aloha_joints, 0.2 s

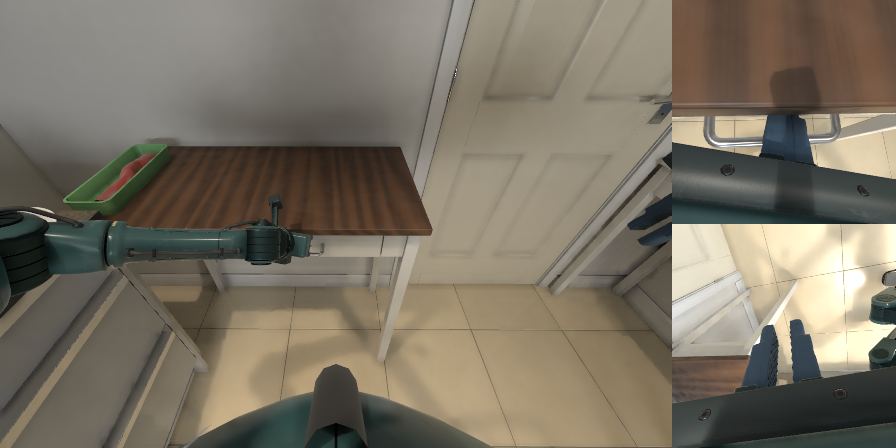R joints 130 91 -106 119 -85 99 -61, 367 -414 1039, 26 0 -97, -97 1 -26, 13. L joints 77 33 -106 98 26 -51 82, 579 96 802, 71 -16 -69, -22 -98 0, 0. Torso joints 344. Base. Head 0 42. Camera 112 0 1279, 74 0 -67, 0 -100 0
[1.351, 0.577, -1.845, 1.703, 0.447, -0.899, 1.431, 0.00, 2.277, 1.580, -1.847, 2.073, -1.489, 1.720, -1.065, 0.12, 0.344, 0.000, 0.000, 0.000, 0.000, 0.732]

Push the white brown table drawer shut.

[1.347, 0.579, -1.843, 1.704, 0.441, -0.901, 1.434, 0.04, 2.276, 1.579, -1.848, 2.072, -1.489, 1.720, -1.065, 0.12, 0.344, 0.000, 0.000, 0.000, 0.000, 0.732]
